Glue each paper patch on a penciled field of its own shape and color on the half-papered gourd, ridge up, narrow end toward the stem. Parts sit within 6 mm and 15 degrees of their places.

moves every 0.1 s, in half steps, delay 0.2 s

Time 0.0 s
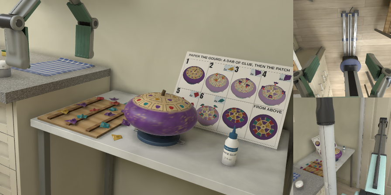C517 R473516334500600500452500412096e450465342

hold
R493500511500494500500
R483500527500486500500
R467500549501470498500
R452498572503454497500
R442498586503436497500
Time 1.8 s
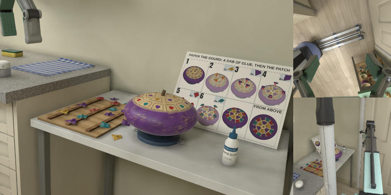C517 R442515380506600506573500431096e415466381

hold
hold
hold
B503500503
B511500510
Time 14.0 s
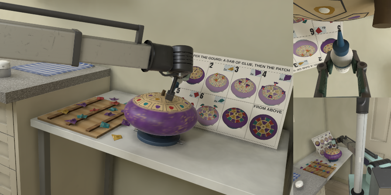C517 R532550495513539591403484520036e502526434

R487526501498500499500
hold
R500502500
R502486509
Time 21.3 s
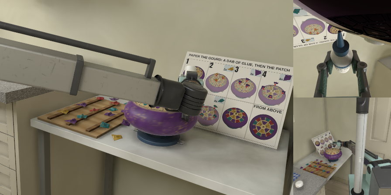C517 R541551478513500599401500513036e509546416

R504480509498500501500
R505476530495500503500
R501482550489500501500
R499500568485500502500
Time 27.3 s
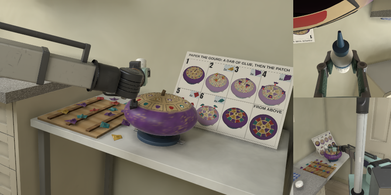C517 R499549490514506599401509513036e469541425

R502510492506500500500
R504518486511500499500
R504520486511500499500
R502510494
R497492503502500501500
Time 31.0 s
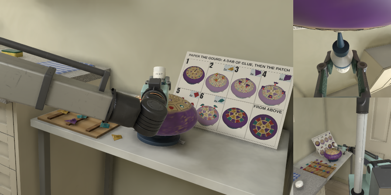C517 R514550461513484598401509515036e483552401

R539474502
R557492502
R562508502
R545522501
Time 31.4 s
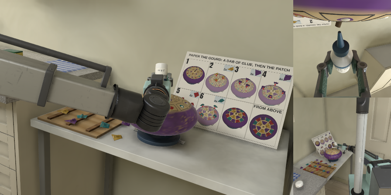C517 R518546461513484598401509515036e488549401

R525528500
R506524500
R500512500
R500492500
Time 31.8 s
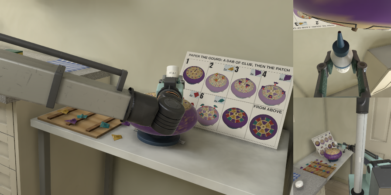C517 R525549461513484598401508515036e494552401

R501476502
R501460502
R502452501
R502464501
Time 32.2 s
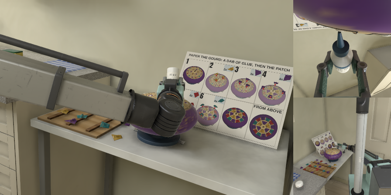C517 R525548461513484598401508515036e494550401

R502478501
hold
hold
hold
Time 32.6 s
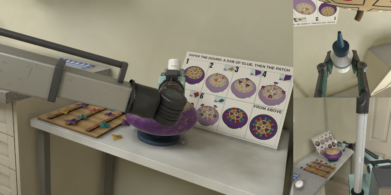C517 R525542462513484598401509515036e494546401

R508492494497502495500
R520486489493504486500
R537494479485506469500
R549510471478510451500
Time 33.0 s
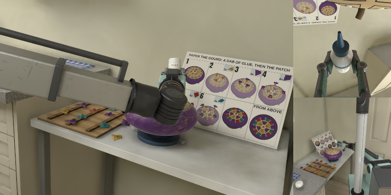C517 R526541461514485598402511516036e494545401

R556526467472512435500
R556536467466512423500
R553538470463510418500
R549538471460508415500
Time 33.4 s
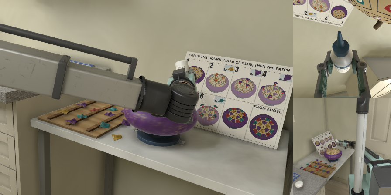C517 R535544456516494599412544517036e501543397

R547536471460506415500
R544536472458504415500
R541536476458500417500
R541536476456498416500
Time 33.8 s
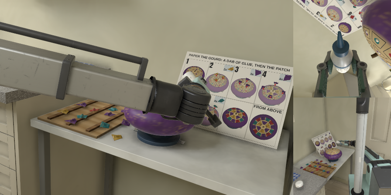C517 R542550451521508598443582506036e506541393

R541534476456494416500
R541532476454492416500
R540532475453488418500
R540534475453486420500
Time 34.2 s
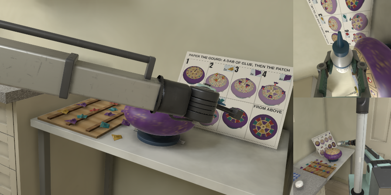C517 R549556447525521594486597482036e510540391

R540534475453484420500
R540536475452482421500
R539538477450478421500
R539540477450476423500
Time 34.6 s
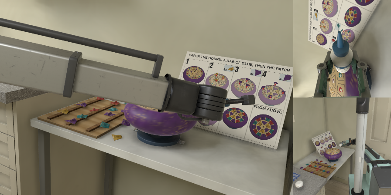C517 R556562443530533589532585458036e514539390

R540544475449474425500
R540548475449472427500
R540554475448472429500
R541562476448470431500
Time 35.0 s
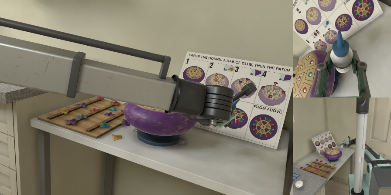C517 R562569439535544583568549446036e518539390

R539576477455474441500
R534588480464478456500
R522586485477486471500
R513576491
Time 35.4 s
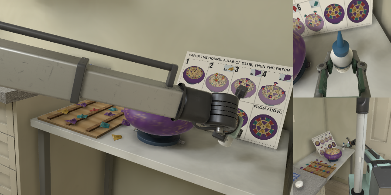C517 R568580436539552576586508450036e522546390

R505552495
R501530498
R500514500
hold
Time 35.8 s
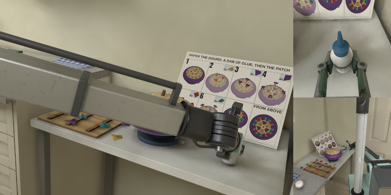C517 R570590434540554574588500453036e523554390

hold
R500500500500500500540
R500500500500500500540
R500500500500500500540
R500500500500500500540
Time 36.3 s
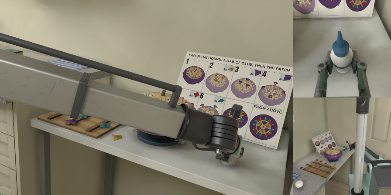C517 R570591434540554574588500453041e523555390

R500500500500500500523
hold
hold
hold
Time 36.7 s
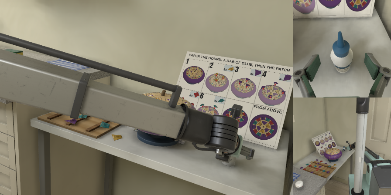C517 R570591434540554574588500453096e523555390

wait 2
R499498498
R490486483
R480470464
R466440448499500502500
R454414447499498504500
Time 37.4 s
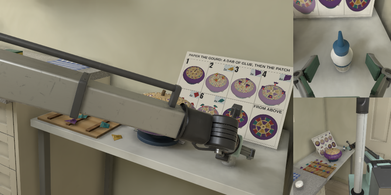C517 R569589432540554574588500453096e522553388

R439396480497494512500
R427390525495488519460
R419394564492484529460
R416398586489484534460
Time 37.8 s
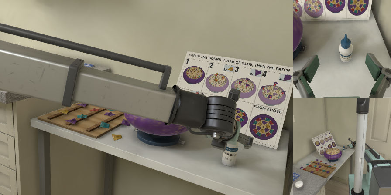C517 R560574428535557574589504455096e515538384

R414400593484486537460
R413402597479486540461
R413404597475490541500
R413404597470492542500
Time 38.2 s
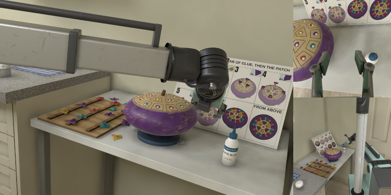C517 R546558442517568572590518461049e512518398

R413404597463498540500
R412406599459502539500
R410414601454508535500
R407426604451514531500
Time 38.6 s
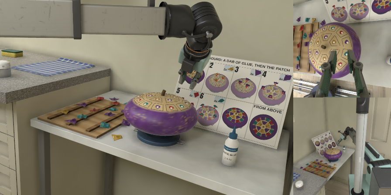C517 R532542458498582558586531459024e509497419

R403442609450518526500
R400456614449522520500
R399466618451526514500
R397474620450528508500
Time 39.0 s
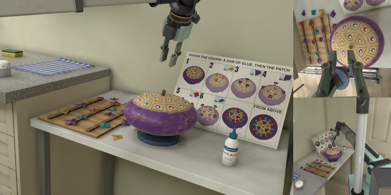C517 R517531476488593534576530442024e501482446

R397478620454530502500
R397480620459530500500
R400482614464530497500
R406482608470526494500
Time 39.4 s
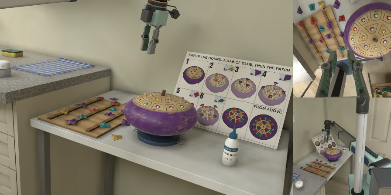C517 R500527495489599510564515425024e486476475

R421486591479520494500
R440488571485514496500
R464494542
R482496520496504499500
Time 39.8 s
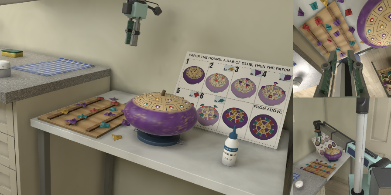C517 R487525511492600497554501416024e473473496

hold
hold
hold
R499506481501500498500
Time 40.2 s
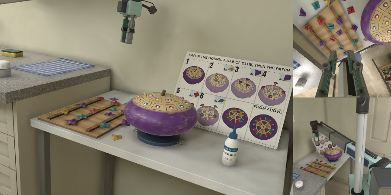C517 R484524514493600495553500415024e471473500

R497514458501502496500
R491528425504504491500
R487542399508508486500
R485562384509510480500
R484578380510512476500
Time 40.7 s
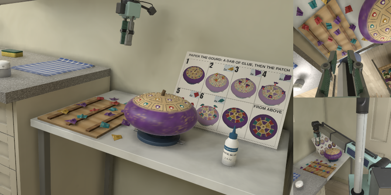C517 R484527506495600496551499414024e467476489

R487598385513514472500
R488610394514516471500
R489622406514516469500
R491628417514516469500
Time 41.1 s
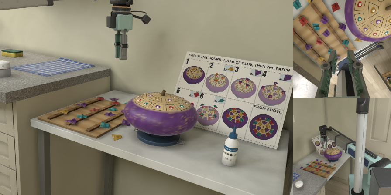C517 R481540488509600503545498411024e456490468

R491634423512514468500
R492636428512514470500
R495632433511512474500
R497622441510510478500
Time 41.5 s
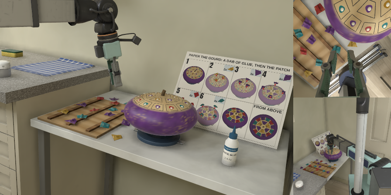C517 R480562474527596509537498407024e443510452

R501602457508508484500
R503578472505506489500
R504548486
hold
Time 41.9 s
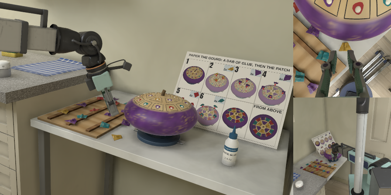C517 R479581465538592512531499405024e437527443

hold
hold
hold
R506514502501500498500
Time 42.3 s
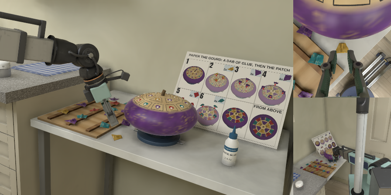C517 R480585464540591512530499405024e437530442

R512528503
R519546505503500497500
R523554506
R523550506
R519540505
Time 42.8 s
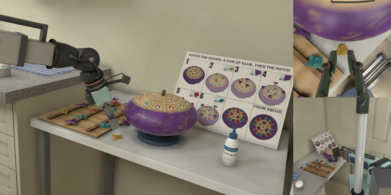C517 R482590464541590513530500405024e439535443

R512524503500502500500
hold
hold
hold
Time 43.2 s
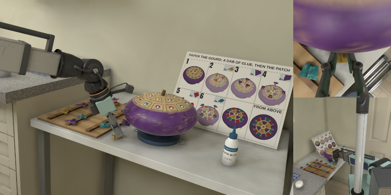C517 R485596465542590513530500405024e441539444

R500500500500500500476
hold
hold
hold
hold
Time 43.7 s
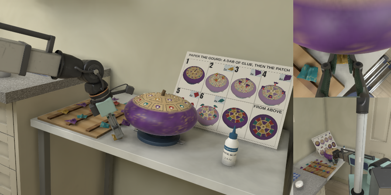C517 R485596465542590513529500404013e441539444

hold
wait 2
R492480498
R485454496500498500500
R477414494499490502500
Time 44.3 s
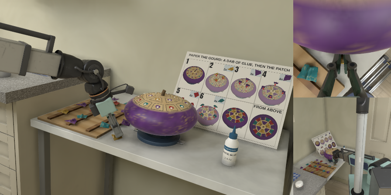C517 R485596465542590513530500404006e441539444

R475384493501480504500
R483358495501466504500
R495346497503452503500
R521346499506442500500
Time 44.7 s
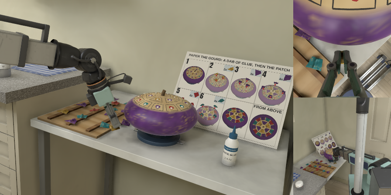C517 R481582464540590515536500407006e438525440

R552356499509436496500
R594390497513432491500
R627428496514432487500
R646472495515438483500
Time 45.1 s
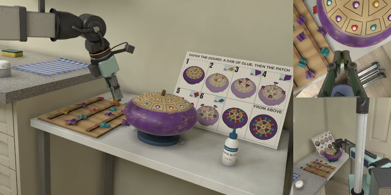C517 R485558464533590530563503422006e447506433

R646502495515450483500
R616528497510466486500
R578542502507480489500
R540542504
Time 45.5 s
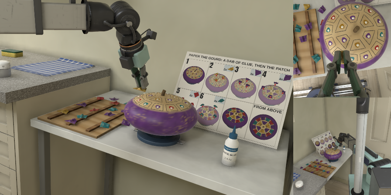C517 R507553463527584547585502447006e471507426

R515532504
R506518502
R502510501
hold
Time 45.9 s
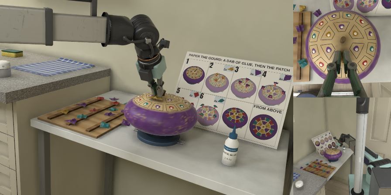C517 R514559463527582550588500453006e476512426

hold
R500504500500500500518
hold
R500502500
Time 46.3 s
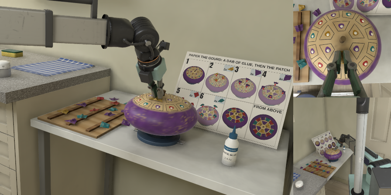C517 R514560463527582550588500453006e476513426

hold
hold
hold
hold
